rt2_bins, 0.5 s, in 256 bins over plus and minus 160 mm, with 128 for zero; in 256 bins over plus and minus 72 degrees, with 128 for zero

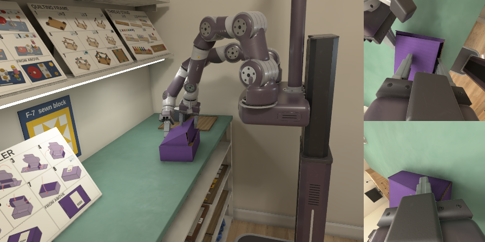R 541 -31 55, -11 61 -78, 14 -77 -62, 0. L 418 -35 123, 22 -25 -94, -97 -16 -18, 61. Base. Camera -45 1172 561, 36 -88 -31, -93 -36 -8

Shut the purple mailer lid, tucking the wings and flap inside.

0 128 128 128 128 128 128 254 115 126 115 126 140 128 93 128 128 128
